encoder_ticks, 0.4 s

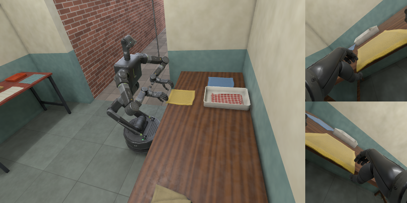R joints 50 45 -95 137 -30 -91 95, 395 -114 30, 56 5 -82, 83 0 56, 47, tips 15 16 124, 21 78 125, 4 78 125, -12 79 122, -28 81 109. L joints 69 40 -115 136 -23 -98 108, 396 107 27, 55 -5 -83, -83 0 -55, 47, tips 15 -16 124, 21 -78 125, 4 -78 126, -12 -78 122, -28 -80 110. Torso joints 251. Base. Camera 818 -1388 986, -33 75 -58, 94 31 -13
2613,2562,965,3602,1708,1018,3124,47,15,16,124,21,78,125,4,78,125,-12,79,122,-28,81,109,2830,2502,738,3593,1788,936,3275,47,15,-16,124,21,-78,125,4,-78,126,-12,-78,122,-28,-80,110,251,0,0,2048

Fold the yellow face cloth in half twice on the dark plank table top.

2558,2541,905,3531,1493,1012,3182,47,15,16,124,21,78,125,4,79,125,-12,79,122,-28,81,109,2732,2485,696,3514,1535,897,3292,47,15,-16,124,21,-78,125,4,-78,126,-12,-78,122,-28,-80,110,251,0,0,2048
